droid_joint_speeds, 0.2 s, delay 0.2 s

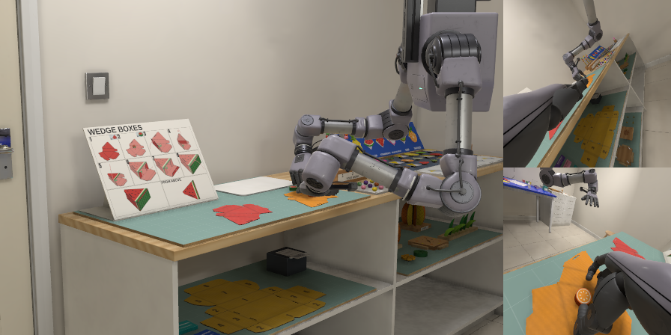R joints -3 46 98 88 -88 -59, 350 -376 829, -24 14 -96, 34 94 5, 26, tips 15 18 108, 23 75 110, 5 43 74, -11 40 66, -27 38 59. L joints -3 21 119 78 -94 -65, 354 168 875, 0 -34 -94, 0 94 -34, 28, tips 56 -104 74, 30 -140 101, 5 -153 102, -20 -144 98, -44 -120 88. Torso joints 472. Base. Camera 474 1899 1297, 4 -99 -17, -100 -4 0

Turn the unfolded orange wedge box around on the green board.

[-0.34, 0.33, 0.32, 0.02, 0.64, 0.48, 0.73, 0.000, 0.000, 0.000, 0.000, 0.000, 0.000, 0.000, 0.000, 0.000, 0.000, 0.000, 0.000, 0.000, 0.000, 0.000, 0.01, -0.01, -0.01, 0.00, -0.01, 0.00, 0.71, 0.000, 0.000, 0.000, 0.000, 0.000, 0.000, 0.000, 0.000, 0.000, 0.000, 0.000, 0.000, 0.000, 0.000, 0.000, 0.000, 0.000, 0.000, 0.00]
